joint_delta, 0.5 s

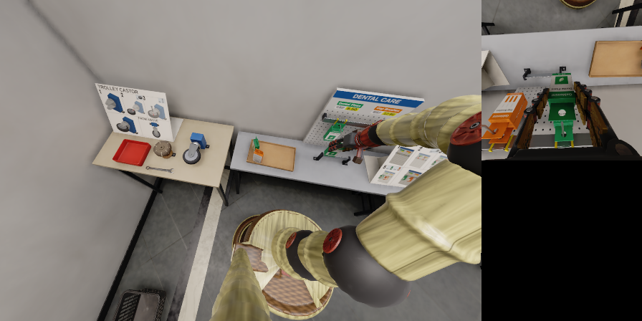R joints 25 2 25 114 22 22 -45, 524 -185 252, 34 0 -94, -2 100 0, 55. Torso joints 274. Base. Camera 36 202 944, 42 9 -90, 21 -98 0

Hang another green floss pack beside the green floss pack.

R493510497489493499514499 B500500500
